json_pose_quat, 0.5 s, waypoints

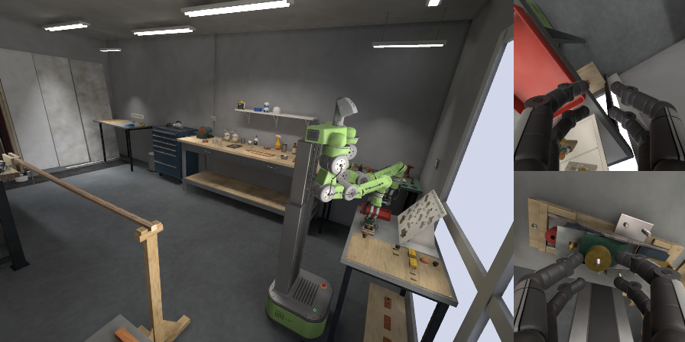R 321 139 62, -14 -5 -99, 32 -95 0, 37, tips 18 -27 147, 18 27 146, -18 27 147, -18 -27 146. L 441 476 97, 0 0 -100, 54 84 0, 26, tips 18 21 146, 18 -21 147, -18 -21 147, -18 21 147. Base. Camera 278 -1432 766, -44 84 -32, 87 49 8
{"right": {"position": [0.321, 0.139, 0.062], "rotation": [0.012, 0.984, 0.162, -0.071], "gripper": 0.037, "thumb": [0.018, -0.027, 0.147], "index": [0.018, 0.027, 0.146], "middle": [-0.018, 0.027, 0.147], "ring": [-0.018, -0.027, 0.146]}, "left": {"position": [0.441, 0.476, 0.097], "rotation": [0.001, -0.284, -0.959, 0.002], "gripper": 0.026, "thumb": [0.018, 0.021, 0.146], "index": [0.018, -0.021, 0.147], "middle": [-0.018, -0.021, 0.147], "ring": [-0.018, 0.021, 0.147]}, "base": [0.000, 0.000, 0.000]}

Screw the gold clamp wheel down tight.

{"right": {"position": [0.332, 0.129, 0.062], "rotation": [0.043, 0.807, 0.586, -0.059], "gripper": 0.038, "middle": [-0.018, 0.027, 0.146], "ring": [-0.018, -0.026, 0.146]}, "left": {"position": [0.441, 0.476, 0.096]}, "base": [0.000, 0.000, 0.001]}
